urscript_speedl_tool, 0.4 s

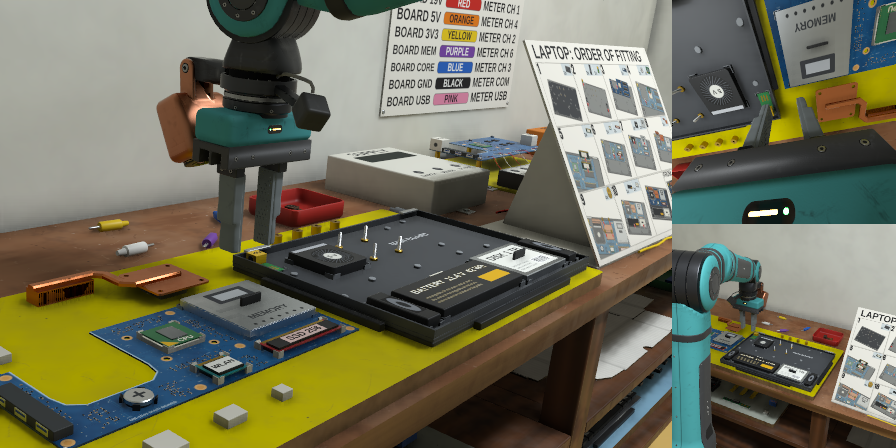R -64 221 736, 0 100 0, -63 0 -78, 35. Camera 1086, 3 27 96, 100 -10 0

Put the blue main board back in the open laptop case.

speedl(in_tool([0.092, 0.213, 0.001, 0.01, 0.01, 0.00]), a=5)
rq_move(147)
